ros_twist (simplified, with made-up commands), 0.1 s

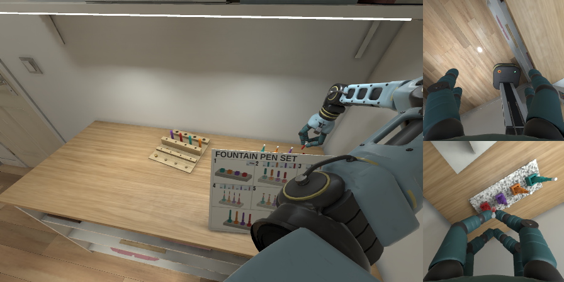R 179 -715 177, 13 1 -99, 99 9 13, 1, tips 19 -8 130, 19 9 130, -19 5 130, -19 -5 130. L 508 213 341, 0 0 -100, 0 -100 0, 112, tips 19 66 131, 19 -66 131, -19 -66 131, -19 66 131. Base. Head -46 41. Camera 110 -62 633, 52 -54 -66, -72 -70 0

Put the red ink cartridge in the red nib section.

right_twist: {linear: {x: 0.021, y: -0.018, z: -0.025}, angular: {x: -0.05, y: 0.07, z: 1.44}}
right_gripper: {position: 0.000}
right_thumb: {thumb_x: 0.000, thumb_y: 0.000, thumb_z: 0.000}
right_index: {index_x: 0.000, index_y: 0.000, index_z: 0.000}
right_middle: {middle_x: 0.000, middle_y: 0.000, middle_z: 0.000}
right_ring: {ring_x: 0.000, ring_y: 0.000, ring_z: 0.000}
left_twist: {linear: {x: 0.000, y: 0.000, z: 0.000}, angular: {x: 0.00, y: 0.00, z: 0.00}}
left_gripper: {position: 0.112}
left_thumb: {thumb_x: 0.000, thumb_y: 0.000, thumb_z: 0.000}
left_index: {index_x: 0.000, index_y: 0.000, index_z: 0.000}
left_middle: {middle_x: 0.000, middle_y: 0.000, middle_z: 0.000}
left_ring: {ring_x: 0.000, ring_y: 0.000, ring_z: 0.000}
cmd_vel: {linear: {x: 0.000, y: 0.000}, angular: {z: 0.00}}
head: {pan: 0.00, tilt: 0.00}
